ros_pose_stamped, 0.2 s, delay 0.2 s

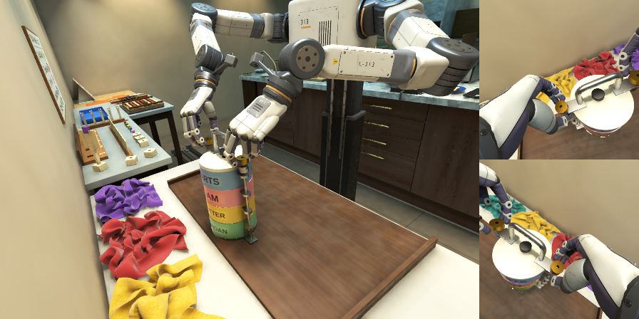R 667 14 250, -2 27 -96, 100 5 -1, 27, tips 14 26 124, 24 68 125, 6 68 125, -10 42 57, -22 42 53. L 690 179 253, -3 -27 -96, -100 10 0, 28, tips 15 -26 124, 24 -68 126, 7 -69 126, -10 -43 56, -22 -42 51. Base. Camera 1019 556 488, -58 -69 -43, -73 68 -10
right_pose: {position: {x: 0.6667, y: 0.0139, z: 0.2501}, orientation: {x: -0.683, y: -0.717, z: -0.091, w: 0.103}}
right_gripper: {position: 0.0274}
right_thumb: {thumb_x: 0.0141, thumb_y: 0.0258, thumb_z: 0.1243}
right_index: {index_x: 0.0238, index_y: 0.0681, index_z: 0.1253}
right_middle: {middle_x: 0.0061, middle_y: 0.0683, middle_z: 0.1255}
right_ring: {ring_x: -0.0099, ring_y: 0.0421, ring_z: 0.0569}
right_little: {little_x: -0.0222, little_y: 0.0418, little_z: 0.0526}
left_pose: {position: {x: 0.6895, y: 0.1790, z: 0.2534}, orientation: {x: 0.665, y: -0.734, z: 0.091, w: 0.102}}
left_gripper: {position: 0.0281}
left_thumb: {thumb_x: 0.0148, thumb_y: -0.0258, thumb_z: 0.1242}
left_index: {index_x: 0.0240, index_y: -0.0684, index_z: 0.1262}
left_middle: {middle_x: 0.0069, middle_y: -0.0694, middle_z: 0.1260}
left_ring: {ring_x: -0.0103, ring_y: -0.0429, ring_z: 0.0562}
left_little: {little_x: -0.0221, little_y: -0.0416, little_z: 0.0507}
base: {forward: 0.0000, left: 0.0000, turn_left: 0.000}

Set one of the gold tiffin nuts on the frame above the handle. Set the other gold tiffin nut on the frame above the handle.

right_pose: {position: {x: 0.6689, y: 0.0142, z: 0.2512}, orientation: {x: -0.486, y: -0.863, z: -0.068, w: 0.123}}
right_gripper: {position: 0.0279}
right_thumb: {thumb_x: 0.0143, thumb_y: 0.0255, thumb_z: 0.1243}
right_index: {index_x: 0.0238, index_y: 0.0680, index_z: 0.1253}
right_middle: {middle_x: 0.0061, middle_y: 0.0679, middle_z: 0.1254}
right_ring: {ring_x: -0.0099, ring_y: 0.0411, ring_z: 0.0619}
right_little: {little_x: -0.0211, little_y: 0.0386, little_z: 0.0580}
left_pose: {position: {x: 0.6903, y: 0.1793, z: 0.2533}, orientation: {x: 0.852, y: -0.505, z: 0.118, w: 0.070}}
left_gripper: {position: 0.0275}
left_thumb: {thumb_x: 0.0149, thumb_y: -0.0260, thumb_z: 0.1242}
left_index: {index_x: 0.0238, index_y: -0.0676, index_z: 0.1260}
left_middle: {middle_x: 0.0069, middle_y: -0.0690, middle_z: 0.1259}
left_ring: {ring_x: -0.0106, ring_y: -0.0424, ring_z: 0.0560}
left_little: {little_x: -0.0217, little_y: -0.0416, little_z: 0.0506}
